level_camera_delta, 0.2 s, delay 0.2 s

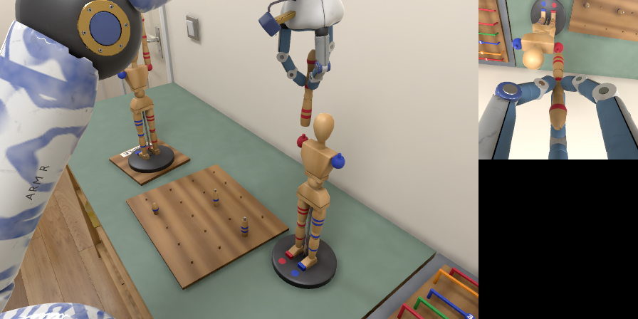R 115 206 541, 10 99 9, -23 -7 97, 8, tips 0 -12 146, 10 6 146, -11 6 146. Base. Camera 624, 0 56 83, 100 1 0

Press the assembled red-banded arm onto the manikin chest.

R500512499500500500503t500520488i477483482m526489482 B500500500
